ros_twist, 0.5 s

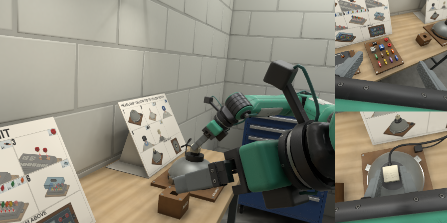R 483 -453 142, 60 -19 -78, -30 -95 0, 35. L 453 191 289, 60 -62 -51, -74 -67 -6, 110. Base. Camera 487 578 446, 11 -98 -18, -99 -12 8

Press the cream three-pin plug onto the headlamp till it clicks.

right_twist: {linear: {x: -0.001, y: 0.001, z: 0.002}, angular: {x: 0.01, y: -0.01, z: 0.00}}
right_gripper: {position: 0.075}
left_twist: {linear: {x: 0.000, y: 0.001, z: 0.000}, angular: {x: 0.00, y: 0.00, z: 0.00}}
left_gripper: {position: 0.110}
cmd_vel: {linear: {x: 0.000, y: 0.000}, angular: {z: 0.000}}
